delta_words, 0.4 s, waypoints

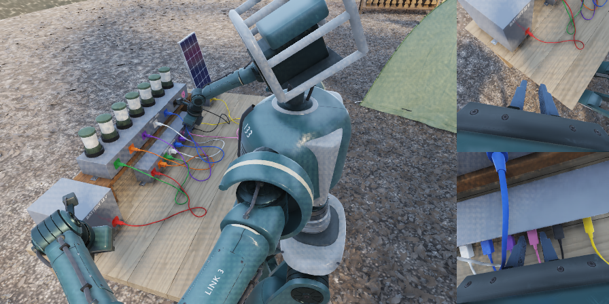R -227 770 1175, -35 93 12, 32 0 95, 29. L -328 591 418, -7 88 46, 99 1 13, 25. Base. Camera 813, -3 61 79, 100 5 0

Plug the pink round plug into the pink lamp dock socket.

R right 34 up 120 near 7 ccw 7 open 1 L right 0 B500500500
